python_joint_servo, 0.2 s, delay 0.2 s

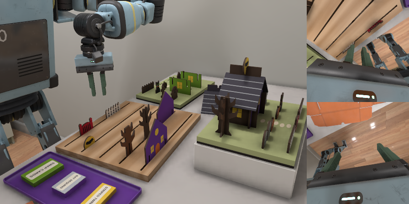R joints 68 102 -48 119 -81 90 -160, 310 -507 1057, 0 0 -100, 0 -100 0, 110. L joints 94 42 -93 130 76 -88 48, 334 146 927, 0 1 -100, -66 -75 0, 22. Torso joints 476. Base. Camera 1026 -334 1235, -63 67 -40, 74 67 -5
right.servo_j([1.188, 1.785, -0.833, 2.077, -1.421, 1.565, -2.799])
right.gripper.move(0.110)
left.servo_j([1.646, 0.726, -1.619, 2.266, 1.319, -1.534, 0.831])
left.gripper.move(0.022)
torso.move(0.476)
base.move(0.000, 0.000, 0.000)

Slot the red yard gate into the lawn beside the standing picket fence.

right.servo_j([1.187, 1.785, -0.835, 2.078, -1.422, 1.565, -2.798])
left.servo_j([1.646, 0.499, -1.682, 2.095, 1.295, -1.479, 0.348])
